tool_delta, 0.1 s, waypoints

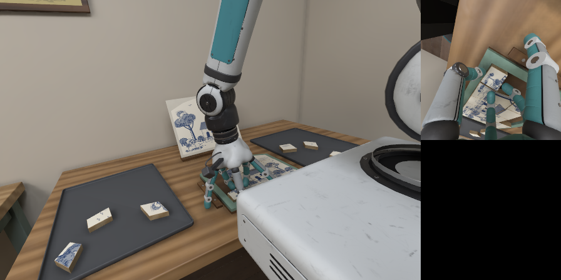R 54 307 447, 18 98 2, -2 -2 100, 45, tips 0 -29 146, 91 -30 144, 18 26 147, -18 25 146, -100 -32 140. Base. Camera 341, -3 34 94, 100 9 0

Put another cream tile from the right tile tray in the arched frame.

R498501493500500500505t500496501i518494488m501501500r499502500l490496492 B500500500
